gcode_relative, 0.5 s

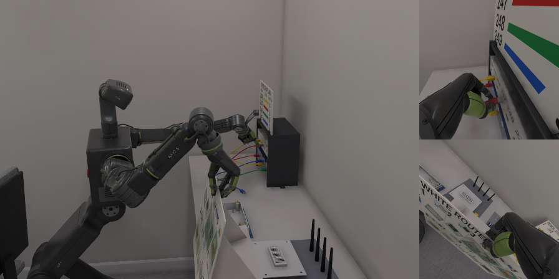R 321 -591 374, -27 1 -96, 96 0 -27, 0, tips 15 36 124, 21 49 125, 4 48 124, -12 45 120, -28 48 109. L 734 301 183, 60 -3 -80, -2 -100 3, 1, tips 14 -34 125, 16 -56 126, 6 -45 63, -10 -42 56, -22 -42 51. Base. Camera 71 -1679 905, 20 93 -32, 98 -21 -2

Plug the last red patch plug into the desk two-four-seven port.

T1 G91 G1 X-0.4 Y0.1 Z0.3
T2 G91 G1 X6.9 Y-3.1 Z0.4 A0.0 B0.0 C0.0 S0.0
M100 (base) -0.2 0.1 0.0
